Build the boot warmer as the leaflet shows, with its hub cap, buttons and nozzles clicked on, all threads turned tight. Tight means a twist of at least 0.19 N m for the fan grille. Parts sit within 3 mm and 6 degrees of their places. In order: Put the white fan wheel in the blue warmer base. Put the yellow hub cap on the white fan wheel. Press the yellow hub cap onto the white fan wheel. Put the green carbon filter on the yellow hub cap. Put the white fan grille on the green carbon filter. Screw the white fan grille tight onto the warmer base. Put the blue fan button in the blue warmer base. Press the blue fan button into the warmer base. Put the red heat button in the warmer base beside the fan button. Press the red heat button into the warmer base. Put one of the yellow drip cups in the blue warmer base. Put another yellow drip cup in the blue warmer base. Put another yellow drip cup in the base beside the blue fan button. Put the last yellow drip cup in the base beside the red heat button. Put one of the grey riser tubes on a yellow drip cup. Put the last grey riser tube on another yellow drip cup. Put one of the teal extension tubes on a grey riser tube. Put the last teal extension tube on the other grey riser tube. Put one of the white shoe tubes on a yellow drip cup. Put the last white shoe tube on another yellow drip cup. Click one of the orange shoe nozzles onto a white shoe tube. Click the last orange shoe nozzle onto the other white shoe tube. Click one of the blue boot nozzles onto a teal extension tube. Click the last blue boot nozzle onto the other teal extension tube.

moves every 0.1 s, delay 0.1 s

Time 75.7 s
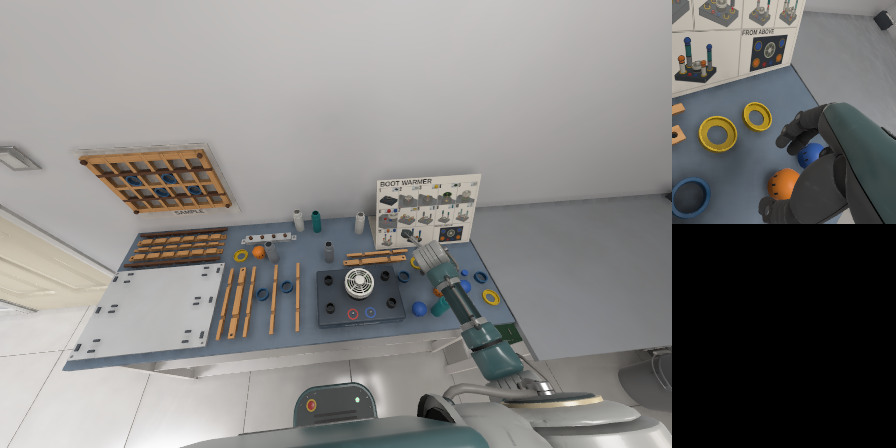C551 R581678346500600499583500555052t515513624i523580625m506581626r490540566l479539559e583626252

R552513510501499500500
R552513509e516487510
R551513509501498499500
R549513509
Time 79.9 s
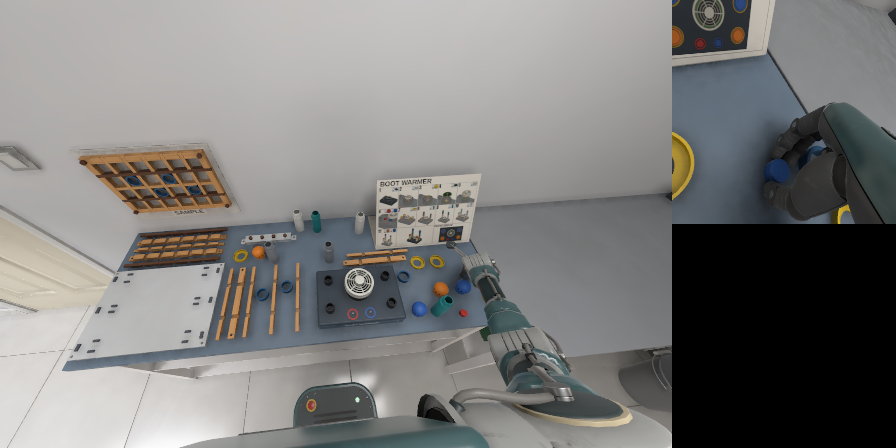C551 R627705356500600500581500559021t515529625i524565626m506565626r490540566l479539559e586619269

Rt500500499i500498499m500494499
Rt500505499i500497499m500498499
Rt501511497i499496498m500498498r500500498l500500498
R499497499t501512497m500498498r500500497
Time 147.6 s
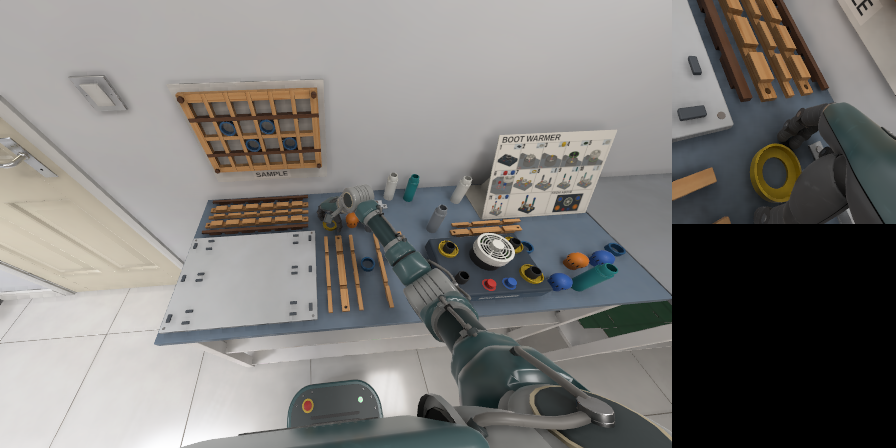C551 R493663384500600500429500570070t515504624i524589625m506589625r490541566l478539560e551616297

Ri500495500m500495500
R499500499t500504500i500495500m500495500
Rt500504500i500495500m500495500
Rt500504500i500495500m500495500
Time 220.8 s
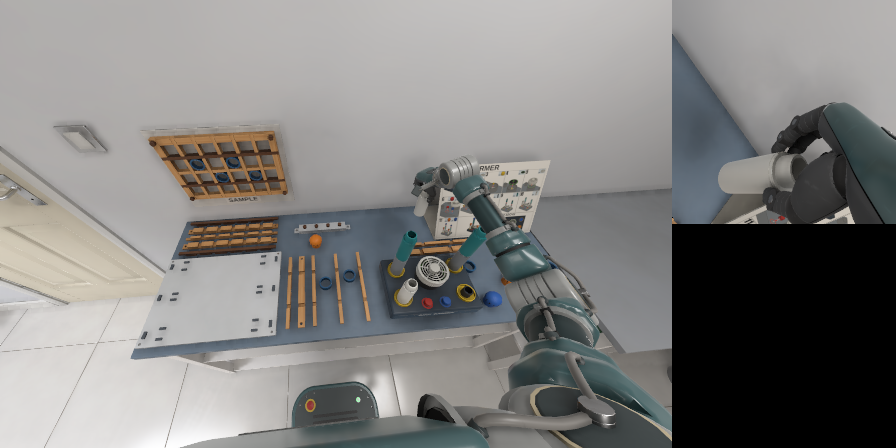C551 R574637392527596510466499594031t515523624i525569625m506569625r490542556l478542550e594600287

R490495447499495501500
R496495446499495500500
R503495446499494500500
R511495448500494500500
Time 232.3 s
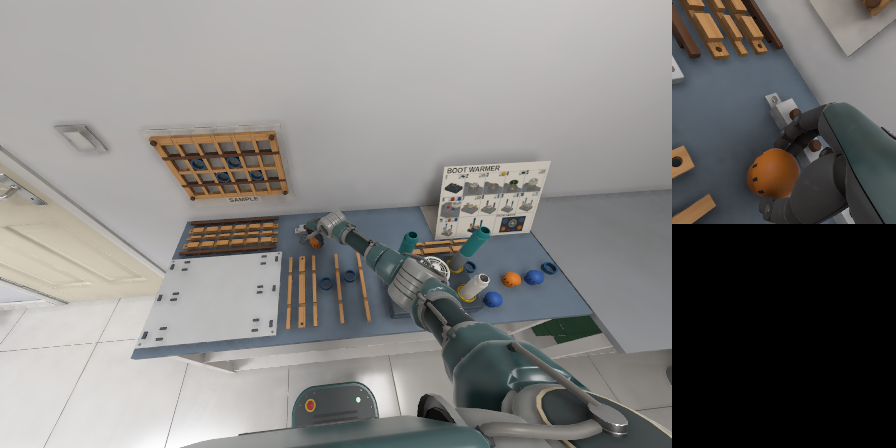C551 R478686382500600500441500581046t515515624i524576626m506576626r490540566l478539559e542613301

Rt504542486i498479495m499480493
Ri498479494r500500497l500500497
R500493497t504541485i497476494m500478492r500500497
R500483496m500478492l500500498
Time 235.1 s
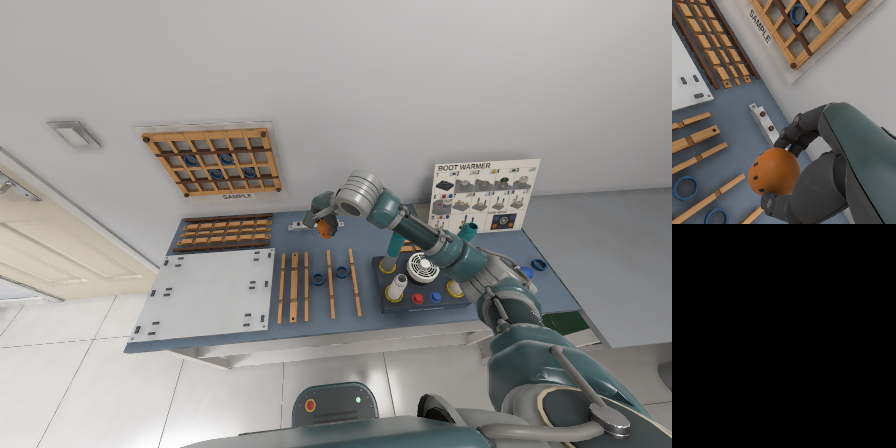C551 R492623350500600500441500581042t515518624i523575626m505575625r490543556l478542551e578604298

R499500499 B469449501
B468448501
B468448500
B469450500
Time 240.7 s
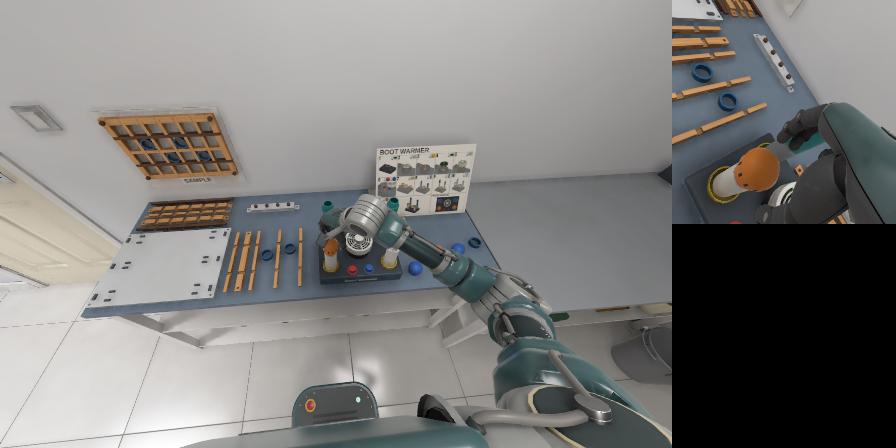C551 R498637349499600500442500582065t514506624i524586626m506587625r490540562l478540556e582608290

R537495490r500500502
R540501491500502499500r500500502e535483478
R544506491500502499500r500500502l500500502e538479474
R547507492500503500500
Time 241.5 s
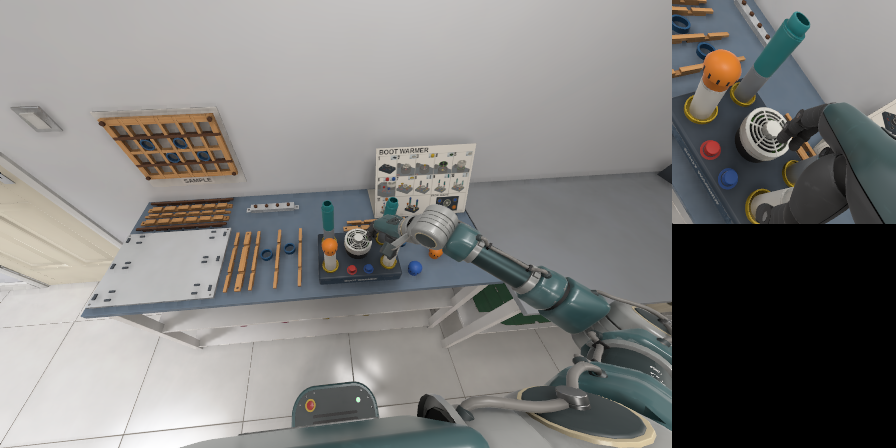C551 R534639344500600500447500585064t515507624i524587626m506587625r490540566l478540559e609593271

R548508505
R547508508500502499500
R542508510500503499500
R536510510
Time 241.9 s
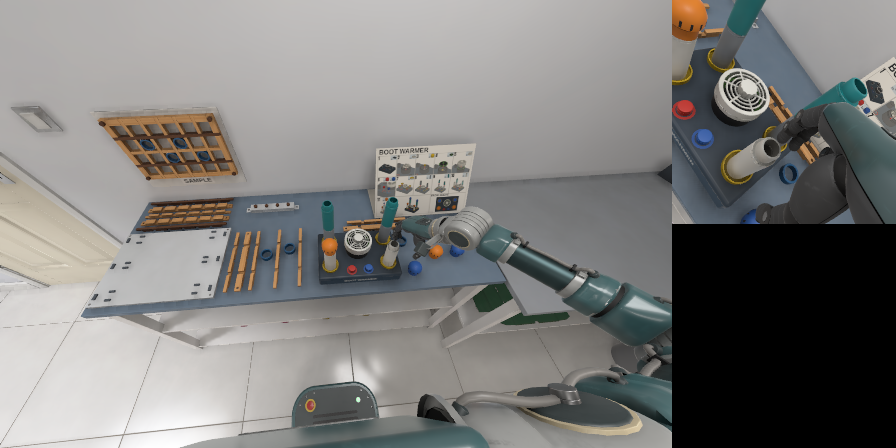C551 R554643347500600500450500586064t515507624i524587626m506587625r490540566l478540559e617581263

R534517512500502500500
R535525514500502500500
R536530516500502500500
R536531518501502500500
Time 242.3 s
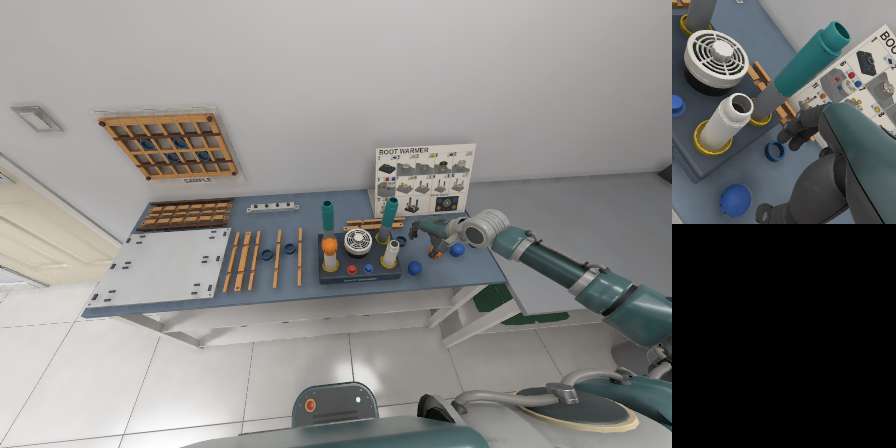C551 R568651352500600499452500588064t515507624i524587626m506587625r490540566l478540559e618579262

R536531520501502500500
R536531521500502499500
R535530523500502499500
R534530523501502499500
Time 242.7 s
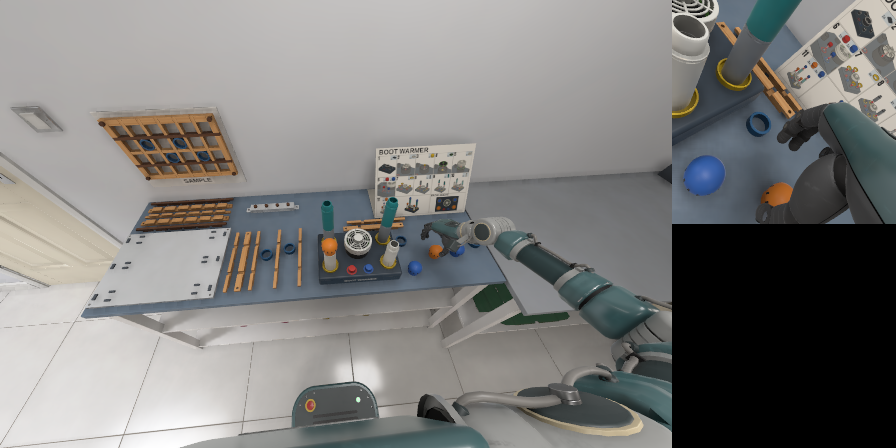C551 R584664361500600499455501589064t515507624i524587626m506587625r490540566l478540559e614586265

R531526520501502500500
R525520515
R514511508500501499500
R504503503
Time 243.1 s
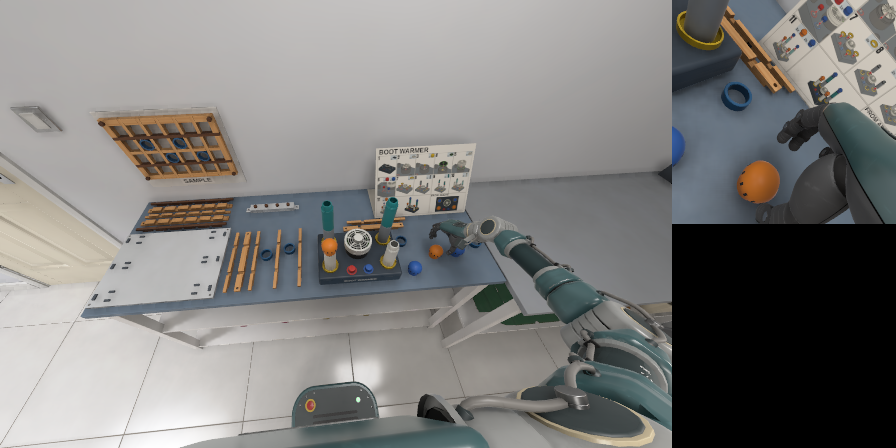C551 R595674369499600499457500590064t515507624i524587626m506587625r490540566l478540559e606595272

hold
hold
hold
hold
R499510499
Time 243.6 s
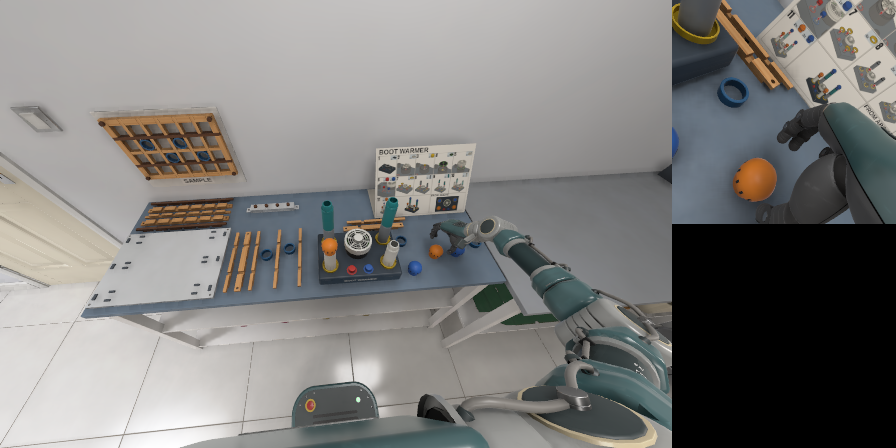C551 R596675370500600499457501590064t515507624i524587626m506587625r490540566l478540559e605596273

R498520499
R498524499
R499521499
R499516498
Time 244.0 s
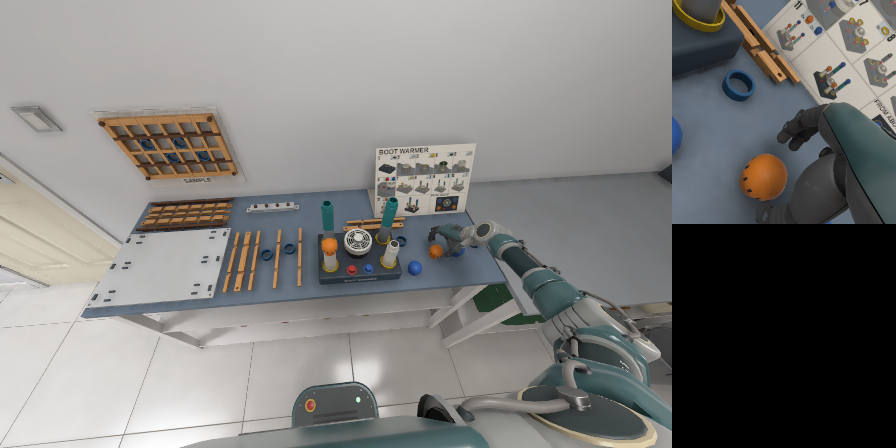C551 R596682370500600499457501590064t515507624i524587626m506587625r490540566l478540559e602600275

R499511498
R499505499
hold
hold
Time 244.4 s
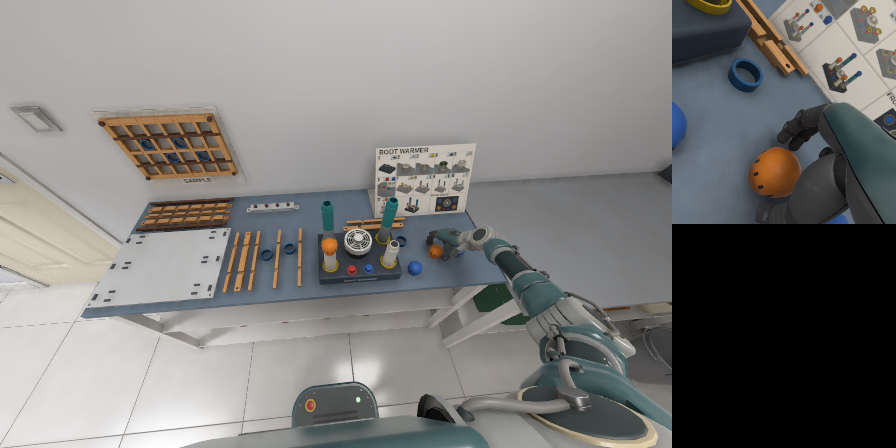C551 R596687370500600499457501590064t515507624i524587626m506587625r490540566l478540559e599603276

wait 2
Rt500504500i500498500m500497500
Rt500506500i500496500m500495500
Rt500506500m500495500
Rt500505500i500496500m500495500
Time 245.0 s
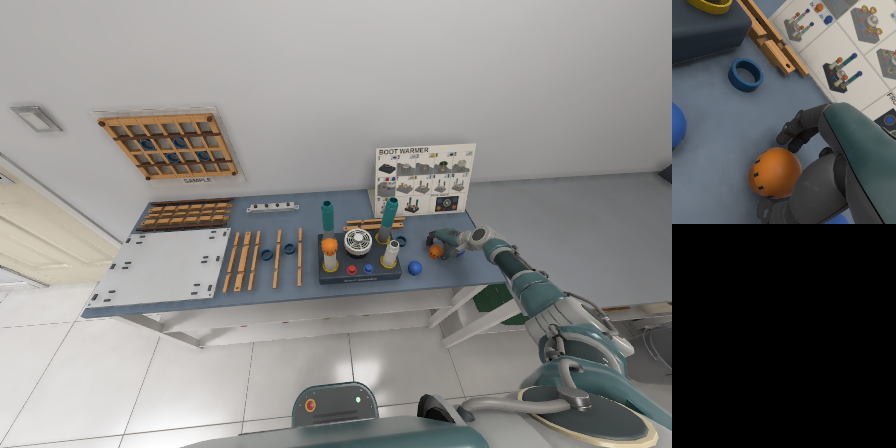C551 R596687370500600499457501590057t515511624i524584626m506583625r490540566l478540559e599603276

Rt500504500i500496500m500495500
Rt500504500i500496500m500495500
Rt500504500i500495500m500495500
Ri500495500m500498500
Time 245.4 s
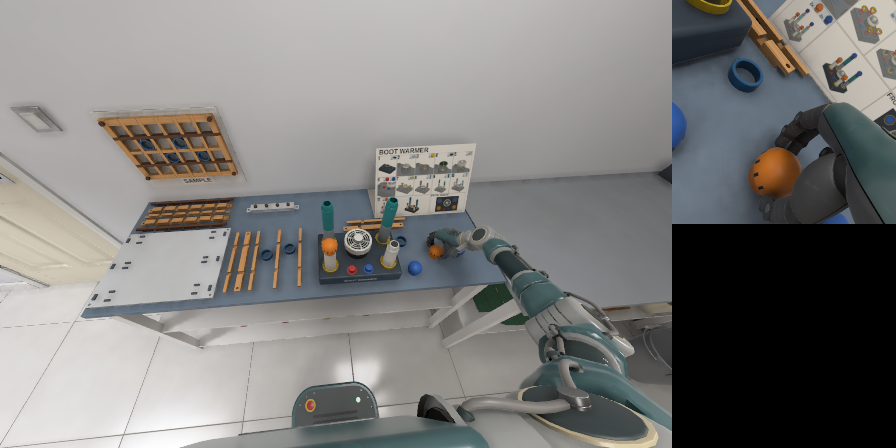C551 R596687370500600499457501590047t515516624i524579626m506578625r490540566l478540559e599603276

Rt500499500i500494500m500500499
Rt500501500i500499500m500499500
Rt501517497i499493498m500491498r500500499l501500499
Rt503533492i498485497m500484496r500500497l501500497
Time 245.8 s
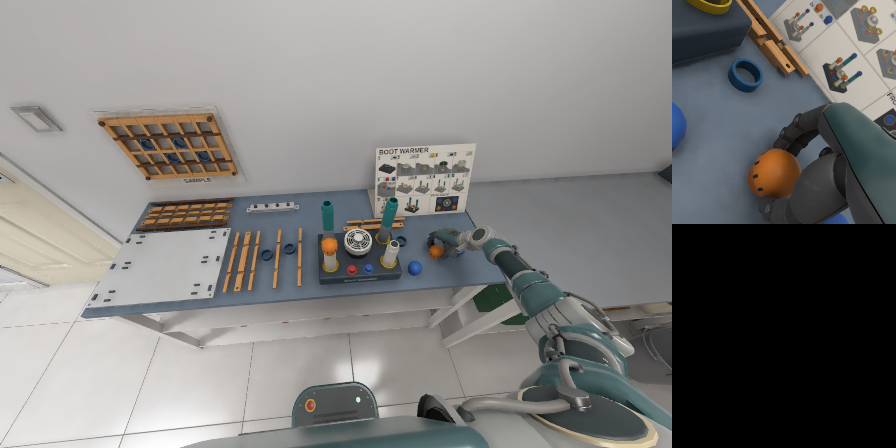C551 R596687370500600499457501590046t515515624i524576626m506576625r490540566l478540559e599603276

R499497498t504543485i498479494m499480492
R498490498t504541486m499480493r500500497l501500497
R495480497t504542485i498477494m500478492r500500497
R484469494i498478494m500479493r500500497l500500498e519481490
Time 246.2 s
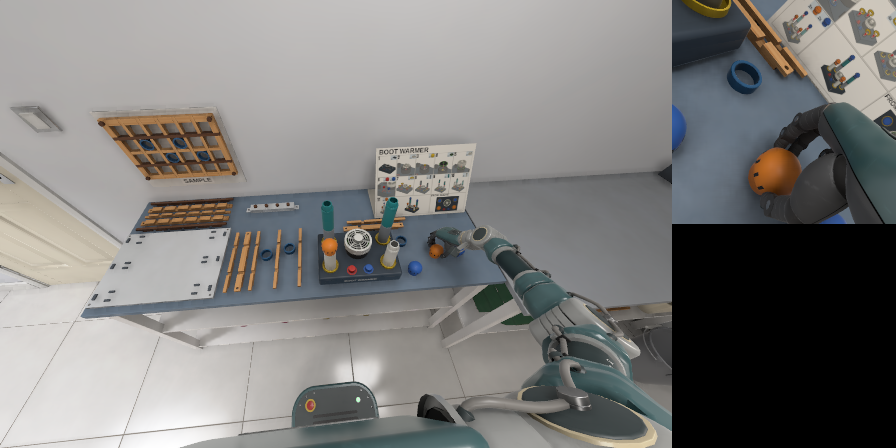C551 R596685370500600500457500590041t515518624i524575625m505575625r490540562l479540556e600602275

R473462490r500500497l500500498
R466458488
R464457488r500501497l500501498
R464457489
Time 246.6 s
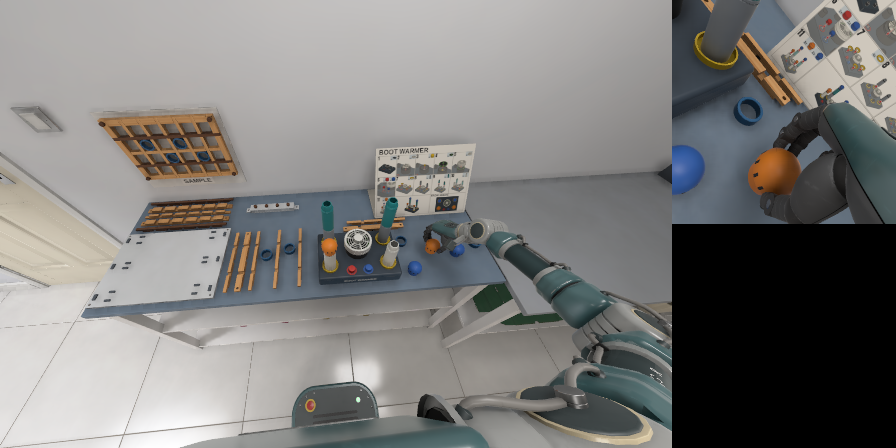C551 R585670366501600500457500590041t515518624i525574625m506575625r491540559l479540554e609593270

R464457489
R464457489r499501499l500501499
R465457489
R465457488
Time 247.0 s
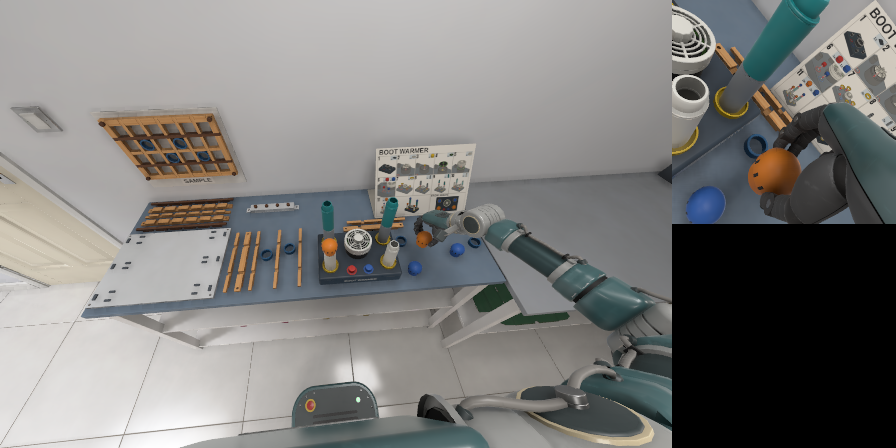C551 R573654362501600500457500590041t515518624i525574625m506575625r490541557l479541552e614585267

R465458488r500501499l500500499
R465461488
R465466489
R467477489
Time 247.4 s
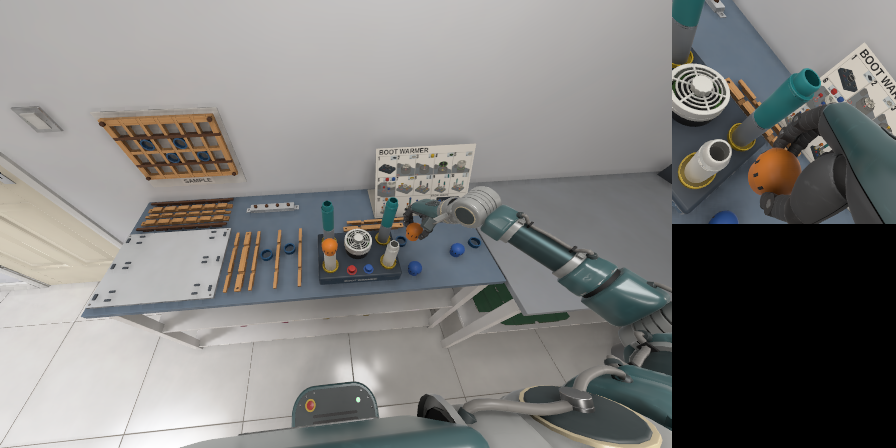C551 R559637358500600500457500590041t515518624i525574625m506575625r490542556l478541551e615581268

R471488491
R477501492
R483509494
R490509496
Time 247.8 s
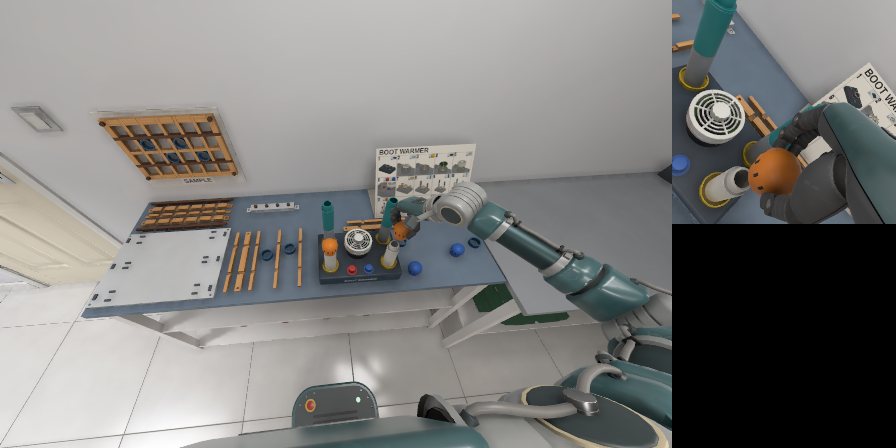C551 R547632354500600500457500590041t515518624i525574625m506575625r490542556l478541551e613584271

R496504498
hold
hold
R500512498
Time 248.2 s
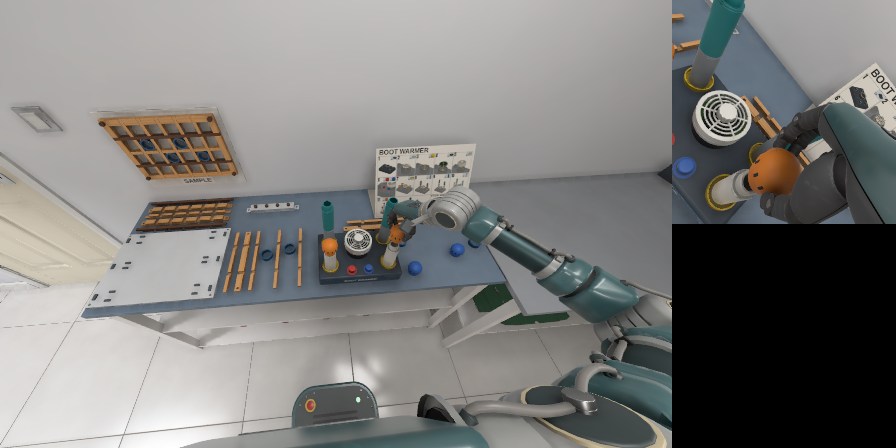C551 R545634354500600500457500590041t515518624i525574625m506575625r490542556l478541551e612586271

R500524498
R499525498
R499515499501500500500
R499510499
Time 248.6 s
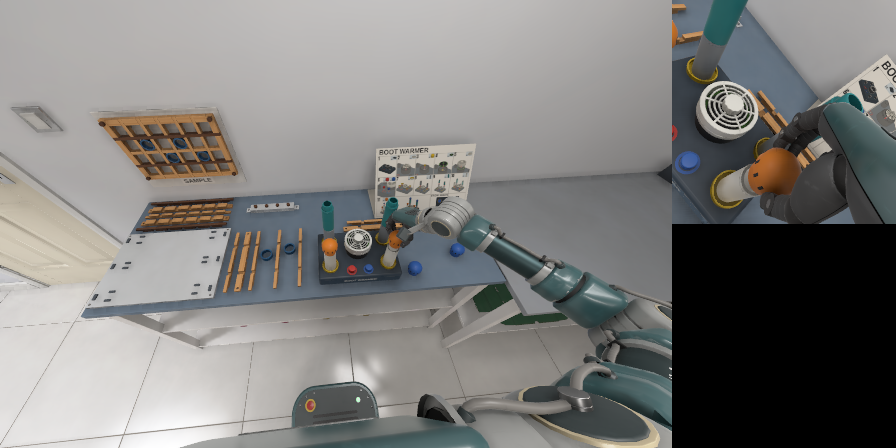C551 R546642354500600500457500590041t515518624i525574625m506575625r490542556l478541551e611588270

R499509499
R499509499
R499510498
R499513498
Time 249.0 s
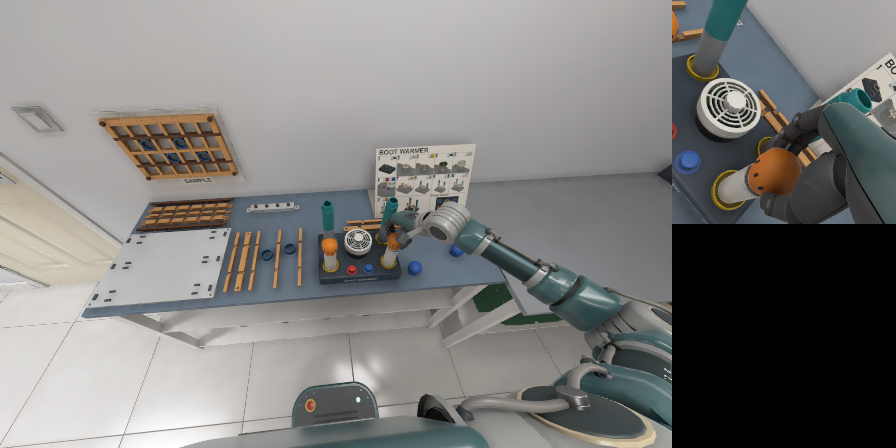C551 R546645354500600501457499590041t515518624i525574625m506575625r490542556l478541551e611590270

R499513499
R500513498
R500515497
R500517498
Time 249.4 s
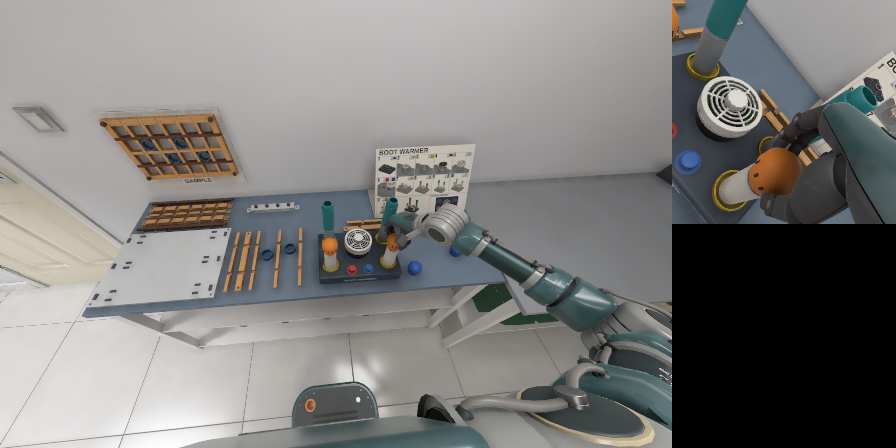C551 R546647355499600502457498590041t515518624i525574625m506574624r490542556l478541551e611591271

R500519498
hold
hold
hold
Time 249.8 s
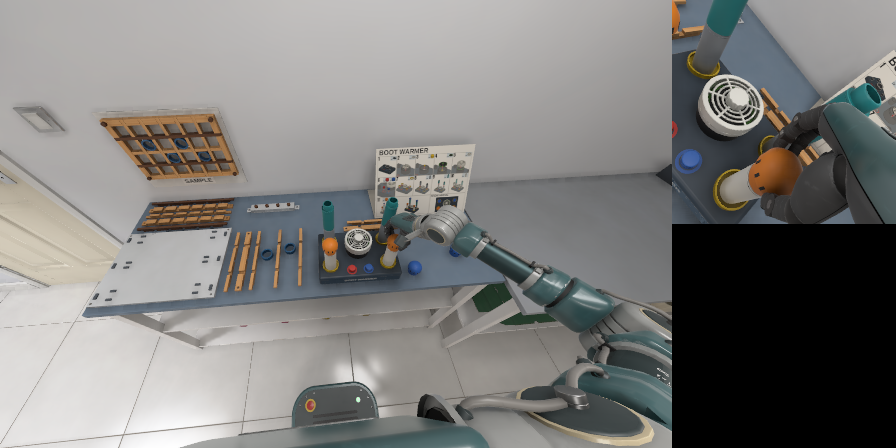C551 R546648355500600501457499590041t515518624i525574625m506575625r490542556l478541551e610591271

R500508498t502522495i498489498m500489497
R500501498t500501500i500500501m500499500
R500500498t500499500i500501500m500501500
Rt500499500i500501500m500501500
Rt500499500i500502500m500502500
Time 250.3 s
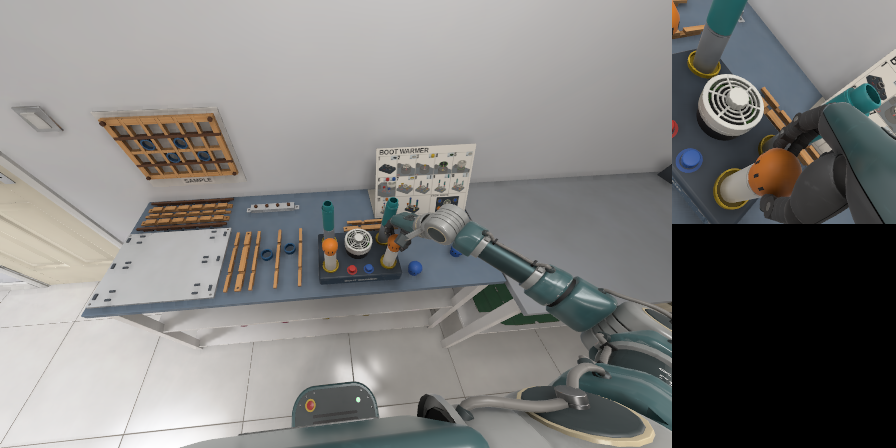C551 R546647354500600500457500590044t515516624i525575626m506576625r490542556l478541551e611591270

R499497497t500498500i500502500m500502500
R499484498t500492500i500509500m500509500r500500503l500500502
R501470499500501500500t500491500i499510500m500511500r500499504l500499503
R508467499500504500500t500494500i499507500m500508500r500498507l501498506
